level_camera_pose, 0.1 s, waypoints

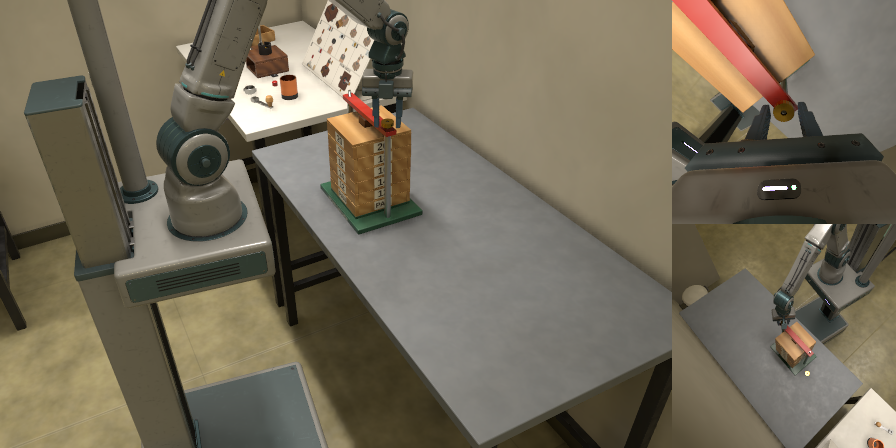R 88 659 1300, 0 100 0, 99 0 -16, 39. Base. Camera 950, -3 59 81, 100 5 0
R522665575500600500599500484039 B500500500

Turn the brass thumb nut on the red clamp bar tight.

R522665575499600500574501567039
